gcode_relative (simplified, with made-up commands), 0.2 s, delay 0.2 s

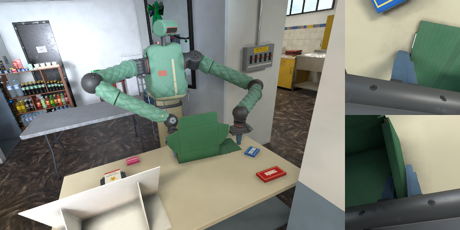R 741 -63 20, 45 2 -89, 4 -100 0, 14. L 713 343 12, 0 0 -100, 3 -100 0, 0. Base. Camera 1653 -169 676, -91 10 -39, 15 98 -10

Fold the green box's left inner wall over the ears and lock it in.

T1 G91 G1 X0.6 Y0.3 Z-0.4
T2 G91 G1 X0.5 Y-1.7 Z10.2 A-0.6 B0.0 C0.1 S0.0
